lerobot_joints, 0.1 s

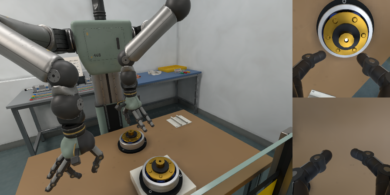R joints 102 27 -127 91 -58 10 -118, 562 -187 115, 0 0 -100, 4 -100 0, 29, tips 0 -24 145, 23 100 131, 0 23 146, -23 102 129. L joints 108 7 -128 125 -51 -4 -132, 351 41 118, 1 0 -100, -89 -45 -1, 49, tips 0 35 144, 23 -98 133, 0 -32 146, -23 -103 129. Torso joints 853. Base. Camera 981 -124 494, -87 33 -36, 38 92 -6
{"right_j1.pos": 101.9, "right_j2.pos": 26.9, "right_j3.pos": -126.5, "right_j4.pos": 91.3, "right_j5.pos": -58.4, "right_j6.pos": 9.5, "right_j7.pos": -118.3, "right_grip.pos": 23, "right_thumb_x.pos": 0.0, "right_thumb_y.pos": -24.1, "right_thumb_z.pos": 144.8, "right_index_x.pos": 23.0, "right_index_y.pos": 100.2, "right_index_z.pos": 131.4, "right_middle_x.pos": 0.0, "right_middle_y.pos": 22.7, "right_middle_z.pos": 146.3, "right_ring_x.pos": -23.0, "right_ring_y.pos": 102.2, "right_ring_z.pos": 129.2, "left_j1.pos": 108.2, "left_j2.pos": 7.0, "left_j3.pos": -127.6, "left_j4.pos": 124.9, "left_j5.pos": -51.0, "left_j6.pos": -4.1, "left_j7.pos": -132.5, "left_grip.pos": 39, "left_thumb_x.pos": 0.0, "left_thumb_y.pos": 34.7, "left_thumb_z.pos": 144.5, "left_index_x.pos": 23.0, "left_index_y.pos": -98.2, "left_index_z.pos": 133.0, "left_middle_x.pos": 0.0, "left_middle_y.pos": -32.3, "left_middle_z.pos": 146.1, "left_ring_x.pos": -23.0, "left_ring_y.pos": -102.6, "left_ring_z.pos": 129.2, "t1.pos": 853.2, "forward.pos": 0.0, "left.pos": 0.0, "turn_left.pos": 0.0}

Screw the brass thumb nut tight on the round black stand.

{"right_j1.pos": 101.5, "right_j2.pos": 26.7, "right_j3.pos": -126.6, "right_j4.pos": 91.0, "right_j5.pos": -58.2, "right_j6.pos": 9.4, "right_j7.pos": -118.3, "right_grip.pos": 23, "right_thumb_x.pos": 0.0, "right_thumb_y.pos": -23.6, "right_thumb_z.pos": 144.8, "right_index_x.pos": 23.0, "right_index_y.pos": 102.5, "right_index_z.pos": 129.2, "right_middle_x.pos": 0.0, "right_middle_y.pos": 22.5, "right_middle_z.pos": 146.3, "right_ring_x.pos": -23.0, "right_ring_y.pos": 101.7, "right_ring_z.pos": 129.6, "left_j1.pos": 110.7, "left_j2.pos": 17.5, "left_j3.pos": -128.1, "left_j4.pos": 130.9, "left_j5.pos": -53.6, "left_j6.pos": -4.5, "left_j7.pos": -124.2, "left_grip.pos": 40, "left_thumb_x.pos": 0.0, "left_thumb_y.pos": 35.0, "left_thumb_z.pos": 144.5, "left_index_x.pos": 23.0, "left_index_y.pos": -102.0, "left_index_z.pos": 129.5, "left_middle_x.pos": 0.0, "left_middle_y.pos": -32.5, "left_middle_z.pos": 146.0, "left_ring_x.pos": -23.0, "left_ring_y.pos": -102.6, "left_ring_z.pos": 129.4, "t1.pos": 856.0, "forward.pos": -0.1, "left.pos": 0.1, "turn_left.pos": 0.0}
